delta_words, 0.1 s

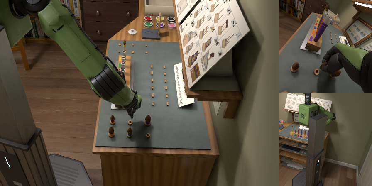R 3 1069 960, 0 100 0, 32 0 95, 9, tips 15 35 124, 23 58 126, 7 60 125, -10 42 57. Base. Camera 1972, 3 70 71, 100 -4 0

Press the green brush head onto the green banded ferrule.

R right 15 up 17 away 44 tipaway 2 cw 1 tipright 2 close 9t501508498i499495499m500496498r500500500 B500500500
